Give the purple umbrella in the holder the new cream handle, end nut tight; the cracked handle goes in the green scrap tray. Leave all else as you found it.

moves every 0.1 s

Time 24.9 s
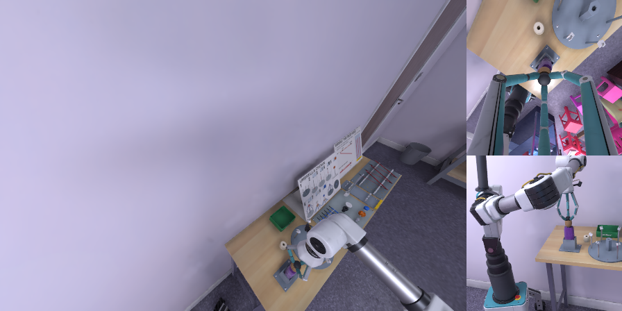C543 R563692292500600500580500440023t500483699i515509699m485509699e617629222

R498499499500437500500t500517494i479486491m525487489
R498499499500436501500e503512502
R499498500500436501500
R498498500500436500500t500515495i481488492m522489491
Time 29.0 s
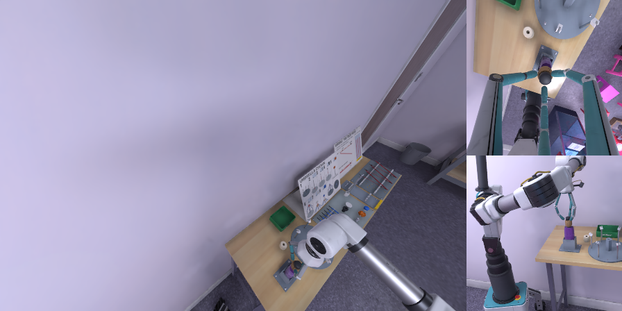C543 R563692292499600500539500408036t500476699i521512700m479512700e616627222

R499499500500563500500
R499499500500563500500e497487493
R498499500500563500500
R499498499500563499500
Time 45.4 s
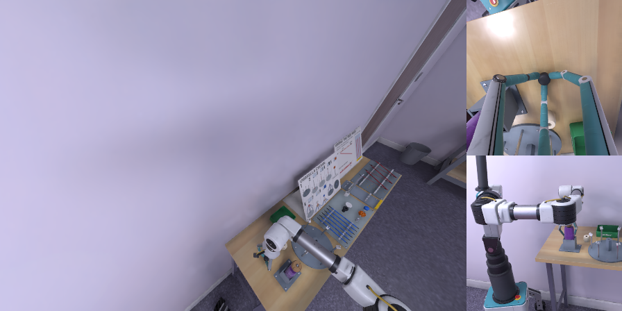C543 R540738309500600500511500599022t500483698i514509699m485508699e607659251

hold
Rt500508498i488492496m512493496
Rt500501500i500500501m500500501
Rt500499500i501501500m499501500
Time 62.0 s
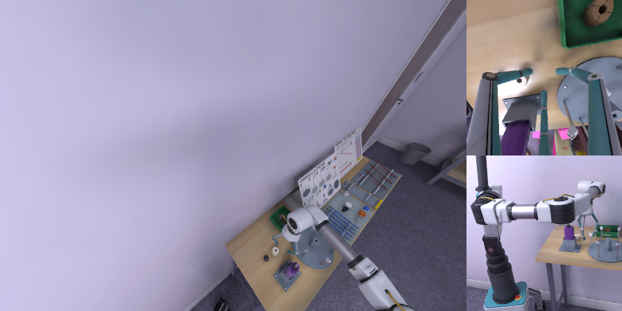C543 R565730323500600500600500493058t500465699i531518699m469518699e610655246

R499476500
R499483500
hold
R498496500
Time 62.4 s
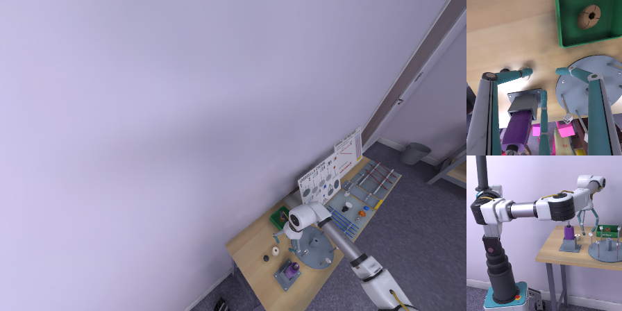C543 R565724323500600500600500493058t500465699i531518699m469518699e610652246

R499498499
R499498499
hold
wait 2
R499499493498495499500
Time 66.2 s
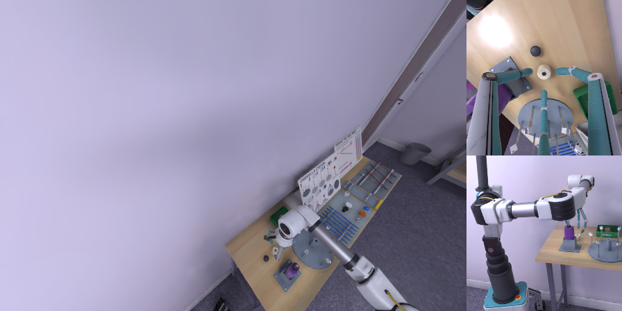C543 R553723316500600500538500593058t500465699i531518699m469518699e609652247

hold
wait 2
R499508499
R499517499
R499524499
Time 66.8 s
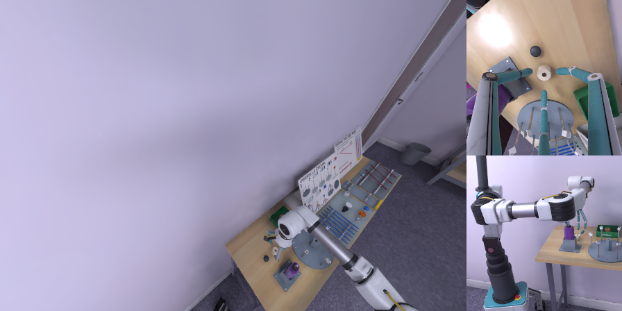C543 R553726316500600500537500593058t500465699i531518699m469518699e609653247

R499524500
R499521499
R499516499
R498509500
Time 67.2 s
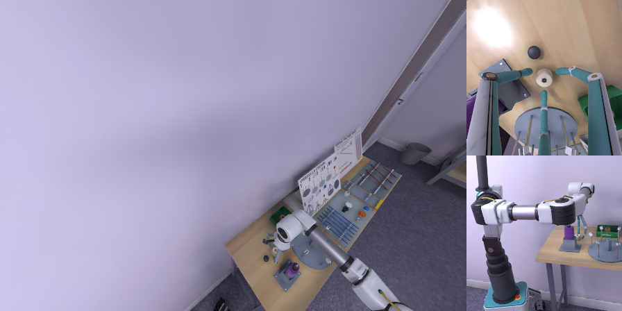C543 R553734316500600500537500593058t500465699i531518699m469518699e609657247

R498504500
hold
hold
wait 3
Rt500505500i496498500m504498500
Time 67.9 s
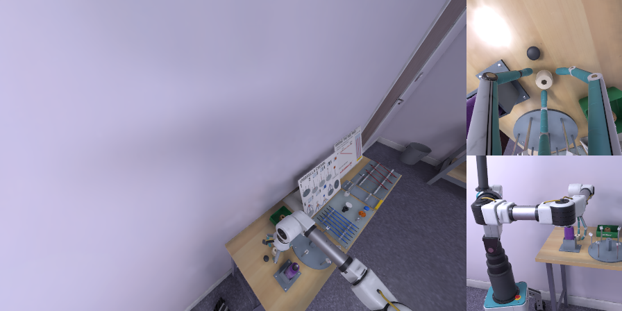C543 R553735316500600500538500593058t500465699i531518699m469517699e609658247

Rt500511500i491495500m509495500
Rt500511500i490494500m510495500
Rt500501500i499499500m501500500
Rt500505499i493496499m507496499
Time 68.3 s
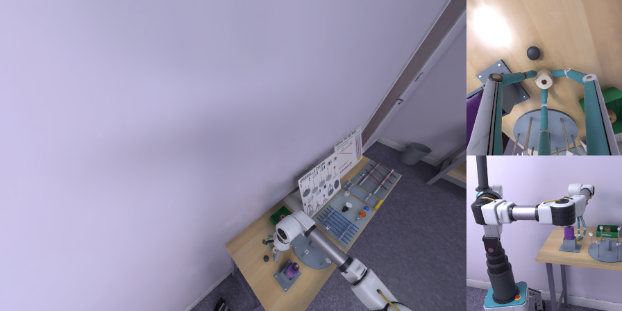C543 R553735316500600500538500593040t500474699i523513699m477514699e609658247

Rt500502500i498499500m501499500
Rt500504500i496498500m503498500
Ri496498499m504498499
Rt500509497i488493496m512493496
Rt500515495i480489493m520488493
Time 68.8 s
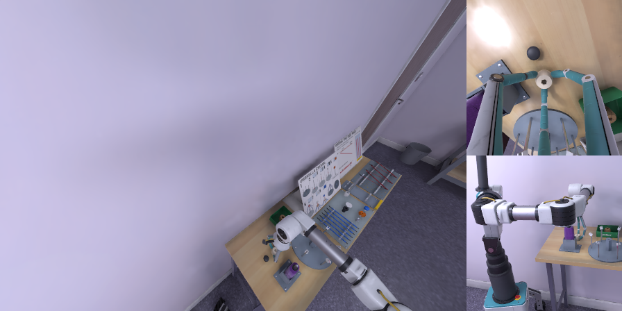C543 R553735316500600500538500593033t500478699i519511699m480512699e609658247

Ri480489493
Ri481488493
Rm520489493
hold
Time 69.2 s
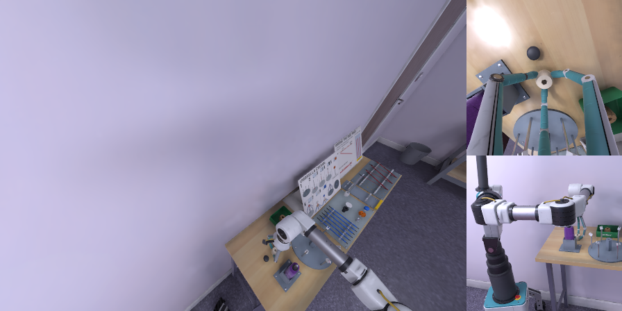C543 R553735316500600500538500593032t500478698i519511699m481512699e609658247

Rm519489493
hold
R499493500
R499481500500501500500
R499465499500506500500
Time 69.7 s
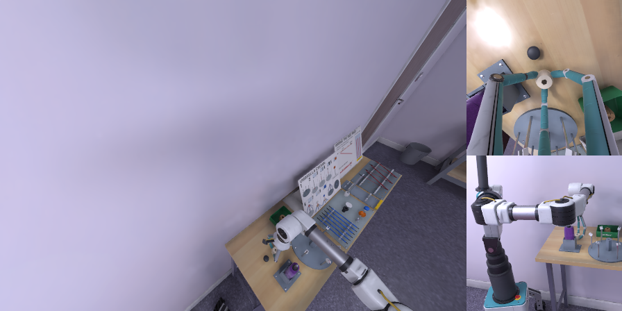C543 R553733316500600500538500593032t500478698i519511699m481512699e609657247

R499451498500513500500
R500441497500519500500
R501436496500522500500
R502434493500523500500e499466493
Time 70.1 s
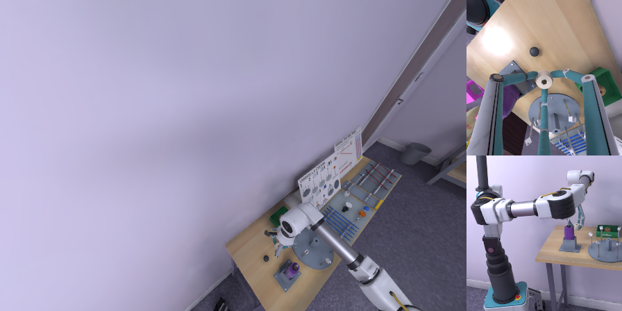C543 R553716315500600500553500585032t500478698i519511699m481512699e609648246

R503434490499523500500i480489493e499465491
R505435486499523499500
R507437482499523499500
R510441476500523500500e504465476
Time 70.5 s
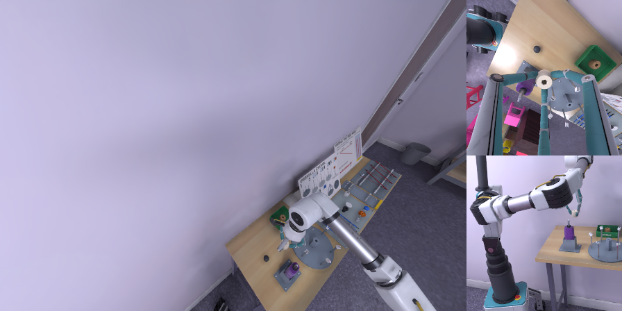C543 R556691311500600500577500564032t500479698i519511699m481512699e609636242

R513445469500523500500
R515454464500521500500e509470462
R515466462499518500500e511480462
R513479467499515500500
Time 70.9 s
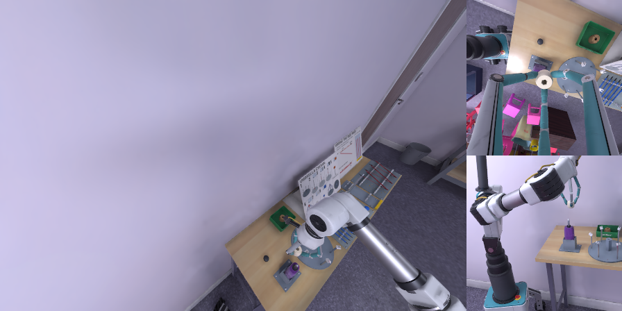C543 R561673299500600500591500541032t500479698i519511699m481512699e612624230

R510489475499511500500
R506495485499506500500
R502498493
hold
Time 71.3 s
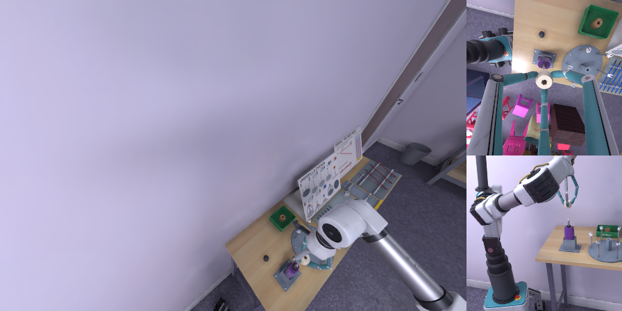C543 R564671292499600500595501532032t500479698i519511699m481512699e614623224

R498499499
R498499499500501500500
hold
hold
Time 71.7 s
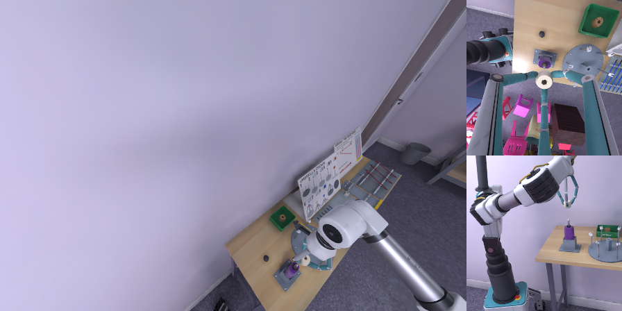C543 R564671292499600500595501531032t500479698i519511699m481512699e614624223

hold
R498511500500498499500
R497524500500497498500
R497534499501496498500
R497534499501496499500
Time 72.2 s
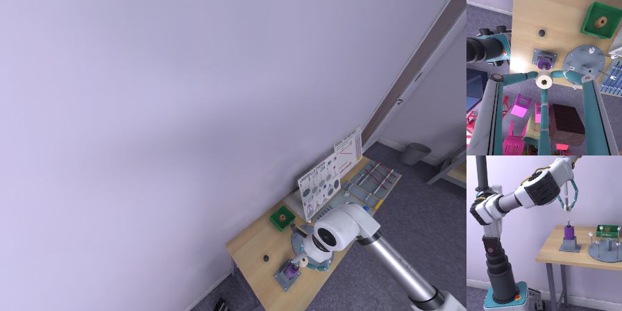C543 R564678292501600500594499534032t500479698i519511699m481512699e615627224

R498528499
R498521499
R498514500
R498511499
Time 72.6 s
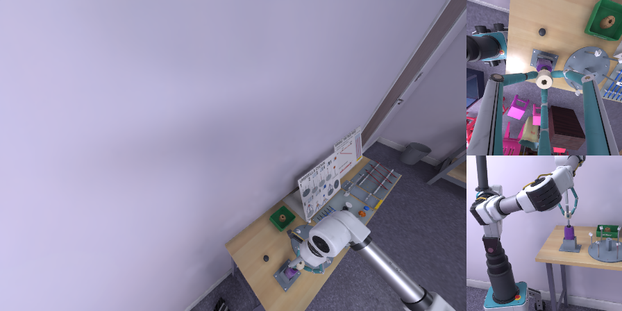C543 R563687292501600500593499536032t500479698i519511699m481512699e617631224

R498509500
R499508500e502503497
R499508500
R499508499
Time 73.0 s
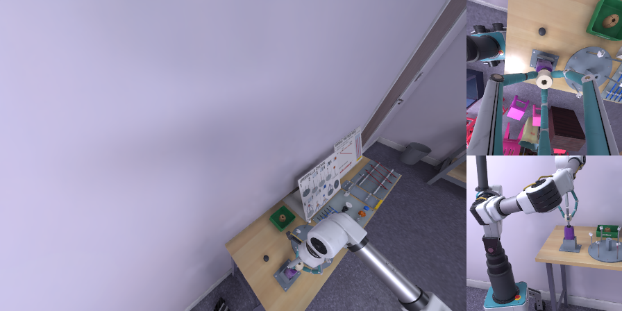C543 R564691292501600500593499536032t500479698i519511699m481512699e617632223

R498510499
R498511500
R498512500
R499512499
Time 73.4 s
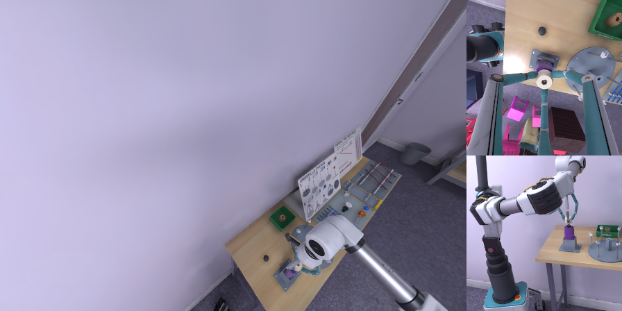C543 R563695292501600500593499536032t500479698i519511699m481512699e618634224

R499509499
R499506500
R498503500
hold
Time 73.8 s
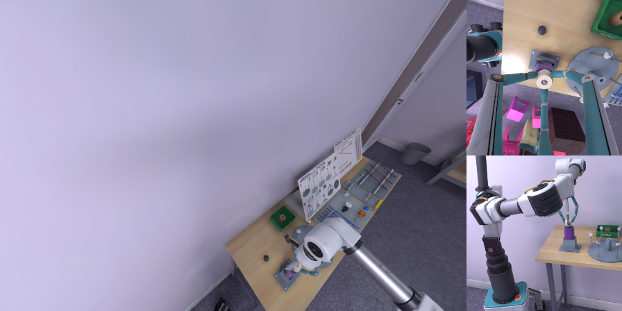C543 R563698292501600500593499536032t500479698i519511699m481512699e619636224

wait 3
R499500500
hold
hold
Rt500506498i490494497m510494497
R498499500500499499500t500501500i500500501m500500501
Rt500499500i501501500m499501500
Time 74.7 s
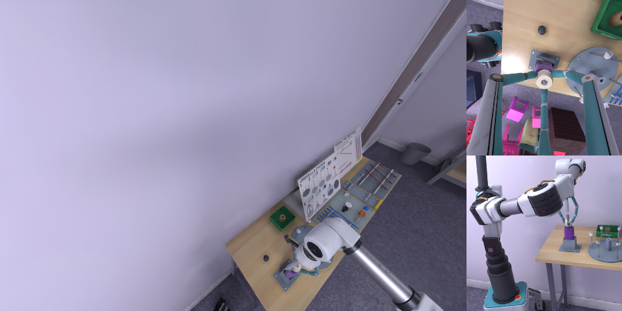C543 R563698292501600500593499536034t500477698i520512699m480512699e618636224

Rt500499500i501501500m499501500
R499500500500500500500t500498500i501501499m499501499
Rt500497500i502501500m498501500
Rt500495500i504502500m496502500
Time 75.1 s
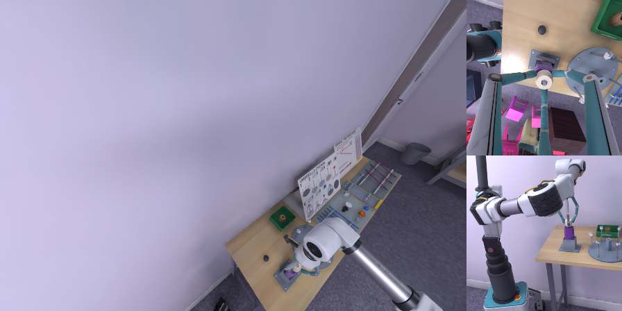C543 R564698292501600500593499536039t500474698i522513699m478514699e618636224

Rt500495501i504502501
hold
Ri502501500m498500500
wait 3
R498487499
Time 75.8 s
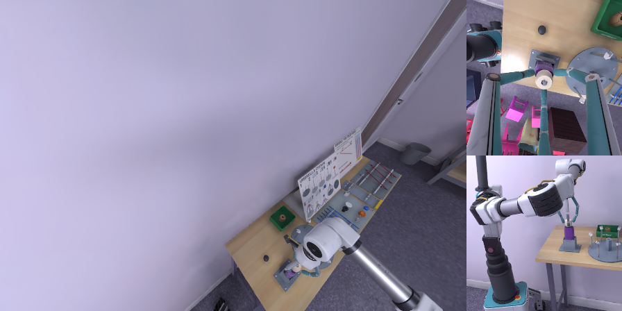C543 R564698292501600500593499536048t500470699i526515699m474515699e618636224

R498475500
R495468502500498500500
R490471506500495500500e493486507
R477481515500490500500e488488520
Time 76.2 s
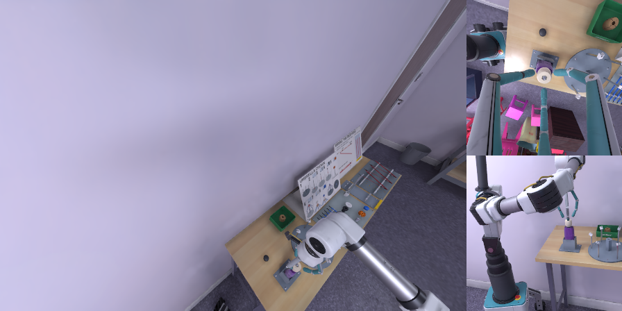C543 R563691292501600501593499538048t500470699i526515699m474515699e617632225

R465493524500486500500e482493535
R458512529499483500500e480503543
R458528530499482500500e481511542
R464543525500481500500
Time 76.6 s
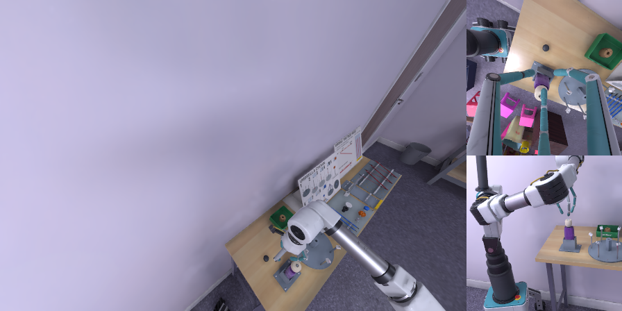C543 R549692302501600499583499556048t500470699i526515699m474515699e609631239

R471552519500481500500
R479558513501481501500
R485560509501481501500
R490555505501483501500
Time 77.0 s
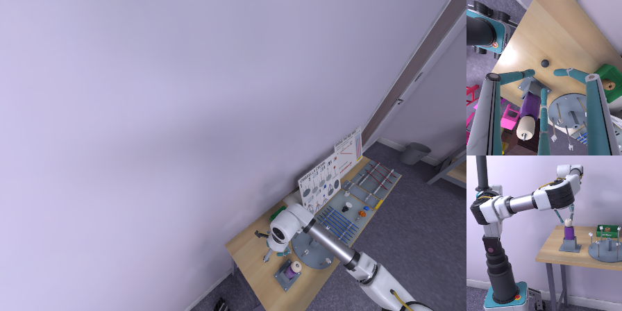C543 R541712308501600500567500574048t500470699i526515699m474515699e607641248

R494547502500485500500e501524505
R497534501500489500500
R498523500500493500500
R498512499
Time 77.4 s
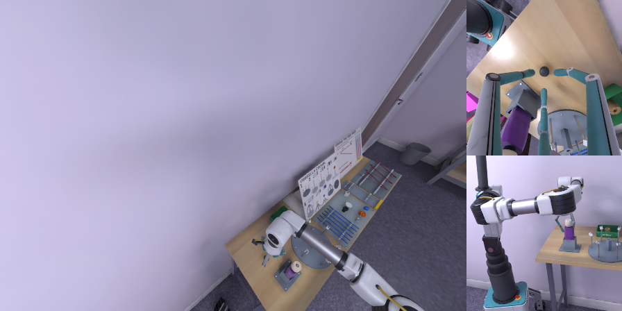C543 R540726309500600499555500583048t500470699i526515699m474515699e606649251

R498505499500498500500
hold
R499499500
hold
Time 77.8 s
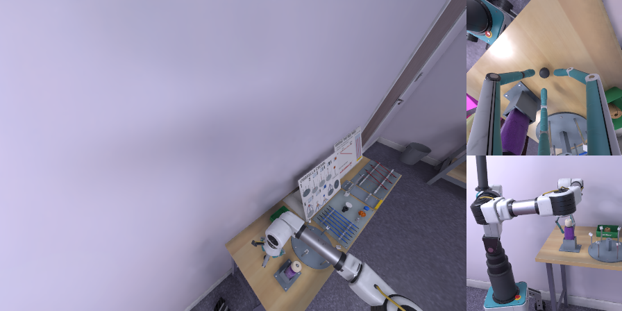C543 R540728309500600499554500584048t500470699i526515699m474515699e606649251

R499499500
hold
hold
R499507500t500502500i498498500m502499500
R499515500t500506499i492495499m507496499
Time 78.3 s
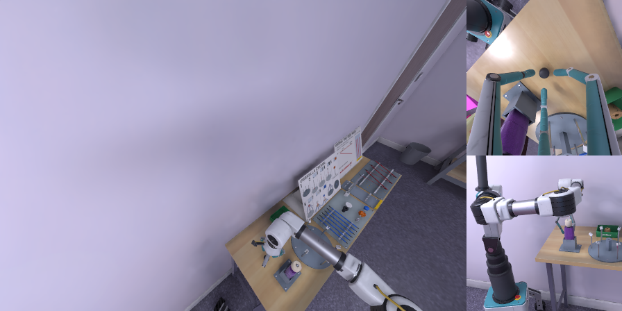C543 R540729309500600499554500584045t500471699i525514699m475514699e606650251

R499521500t500502500i498499500m502500500
R499520500t500498501i502501501m498501501
R498516499t500496501
R498512499t500498500i502501500
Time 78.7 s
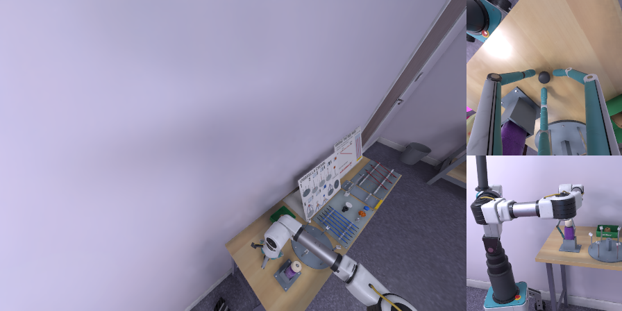C543 R540737309500600499554501584046t500471700i525514700m475514700e606654251

hold
R499503500
hold
hold
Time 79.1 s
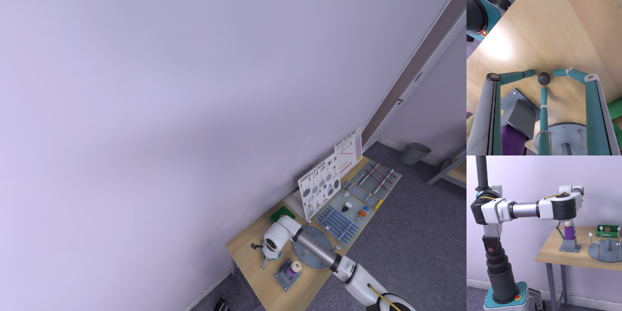C543 R540738309500600499554500584046t500471700i525514699m474514700e606655251

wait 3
Rt500506500i495497500m505497500
Rt500511500i490495500m510495500
Rt500507500i494497500m506497500
Rt500506499i493496498m508496498
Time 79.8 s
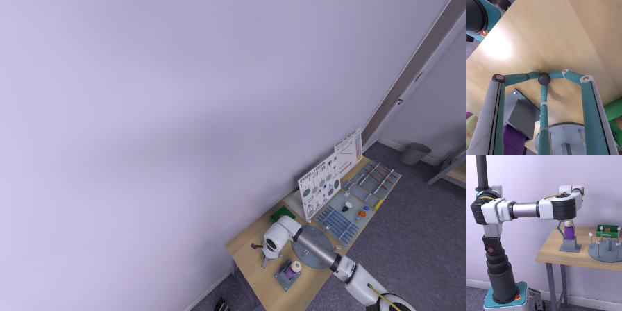C543 R540738309500600499554500584028t500480699i517510699m482510700e606655251

Rt500502500i499499500m502499500
Rt500503499i496498499m504498499
Rt500510497i487493496m513493496
Rt500517494i478488491m522487491
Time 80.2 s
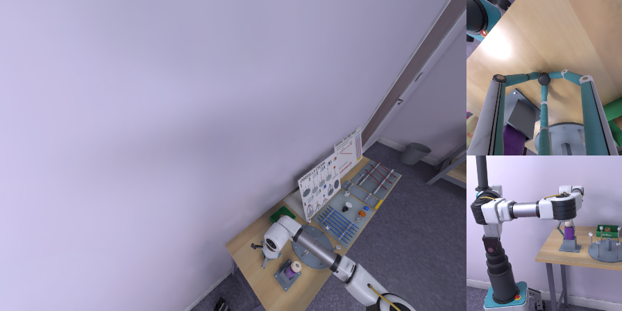C543 R540738309500600499554500584023t500483699i515509699m485509699e606655251

Rt500518494i477486490m523486490
hold
hold
R499486499500499500500
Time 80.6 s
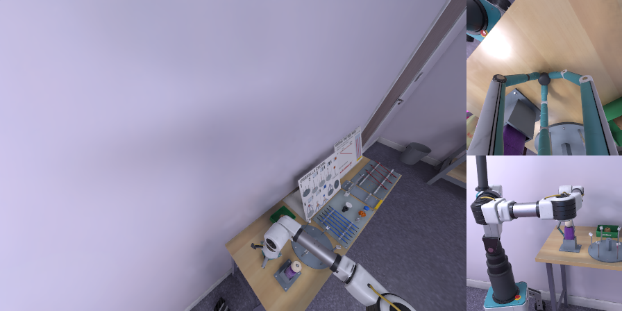C543 R540738309500600499554500584022t500483698i515509698m485509699e606655251

R499472499500497500500
R500455499501494500500
R502445498500491500500
R505439495500490500500
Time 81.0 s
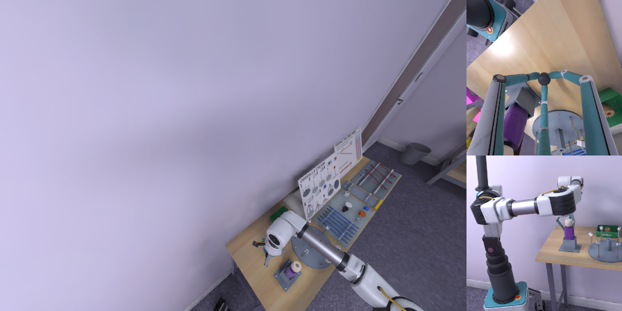C543 R541722308500600500547500588022t500483698i515509698m485509699e607649250

R508437493500489500500e504470487
R512437490500489500500i477488490e506471483
R515438488499489500500e506472481
R519440485499489500500
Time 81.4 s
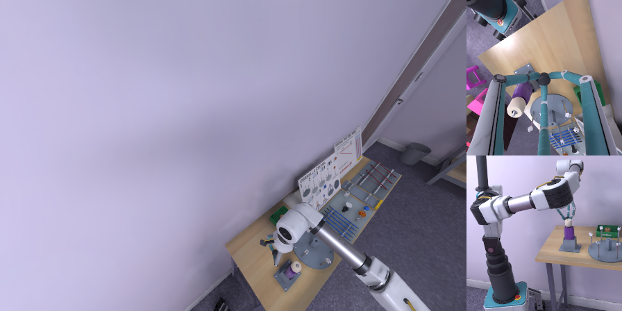C543 R546699304500600500534500594022t500483698i515509698m485509699e609638244

R522443483500488500500
R527448479500489500500
R530453477499489500500
R530464477499491499500e512488468
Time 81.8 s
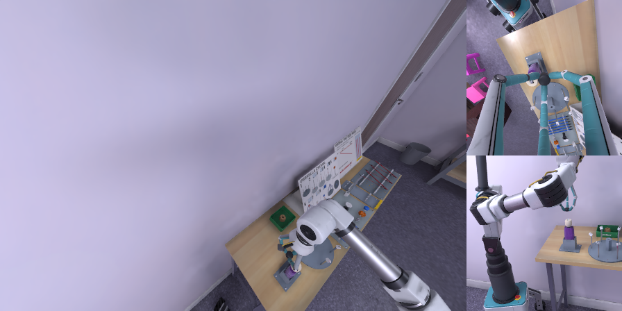C543 R556681297499600500521500598022t500483698i514509698m485509699e613632234

R527475479499492499500e510484466
R520489484500494499500e508489472
R512499490
R505503495499498500500
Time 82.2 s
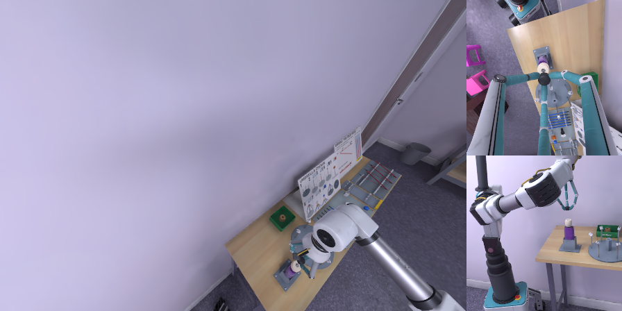C543 R563678292500600500514500599022t500483698i514509698m485509699e615627225

hold
hold
R499499500
hold
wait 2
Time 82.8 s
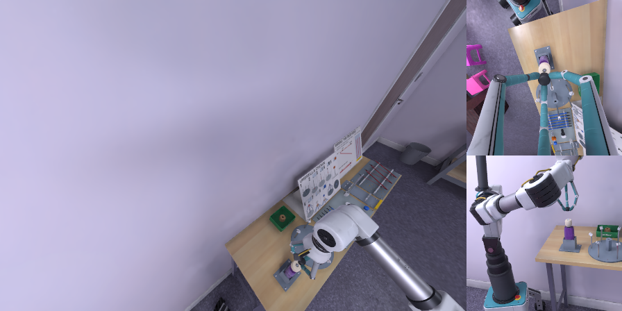C543 R564678292500600499513501599022t500483698i514509698m485509699e616628224

R498509499
R498518499
R499524500
R499522500
